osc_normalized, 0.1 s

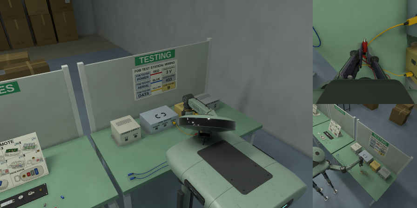R 716 -353 906, -1 -1 -100, 94 -35 0, 12. Base. Camera -446 599 1966, 75 -43 -50, -51 -86 -2

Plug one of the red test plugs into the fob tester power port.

[0.042, 0.093, 0.001, 0.002, 0.002, -0.169, 0.88, 0.000, 0.000, 0.000]
